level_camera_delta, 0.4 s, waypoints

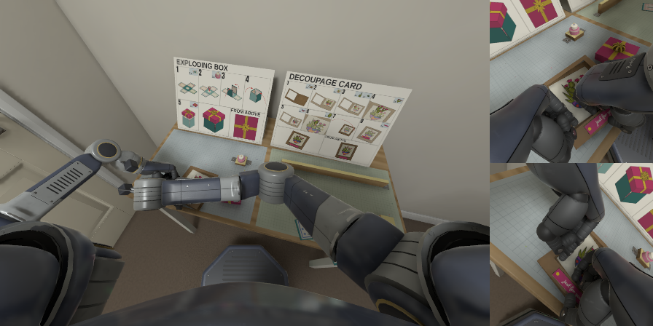R -220 575 222, -2 98 -19, 11 19 98, 10, tips 16 28 105, 17 65 108, 7 43 74, -10 40 66, -21 39 59. L -263 559 260, 23 86 -45, -64 -21 -73, 0, tips 21 -44 80, 16 -55 126, 6 -44 74, -10 -40 66, -22 -38 60. Base. Head 0 56. Camera 580, 0 83 56, 100 0 0

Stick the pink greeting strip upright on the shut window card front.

R500504501500500500498t500502499i500499499m500500500r500500500l501500500 L509505497500500500500t500500500i501506498m500500500r500501500l500500500 B500500500
